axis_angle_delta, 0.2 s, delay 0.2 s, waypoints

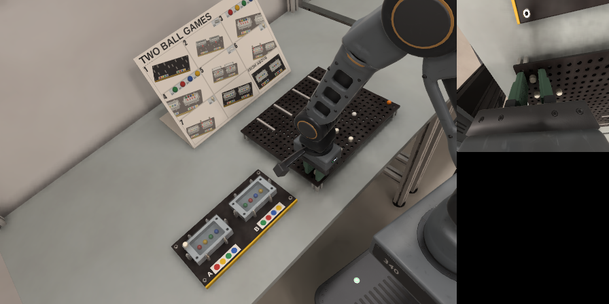R 136 -316 16, -1 -1 -100, 17 -99 1, 22. Base. Camera 459 50 751, -19 -59 -78, -83 52 -19

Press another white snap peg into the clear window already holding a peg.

position: 0.0 0.0 0.1; rotation: -0.83 0.52 0.21 0.2; gripper: 0.0
base: 0.0 0.0 0.0
